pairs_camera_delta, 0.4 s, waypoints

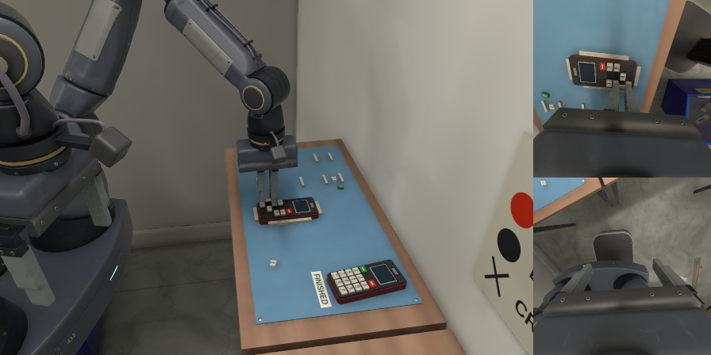R -214 82 452, 3 83 56, -17 56 -81, 110. L 3 34 827, 2 82 57, -99 10 -11, 9. Base. Camera 533, -3 -83 -56

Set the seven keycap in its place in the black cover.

R: position x=+0 y=+0 z=+0 rotation rx=+0.0 ry=+0.0 rz=+0.0 | L: position x=+1 y=+2 z=-1 rotation rx=-0.3 ry=+0.9 rz=+0.1 grip=-3 | base forward=+0 left=+0 turn_left=+0.0
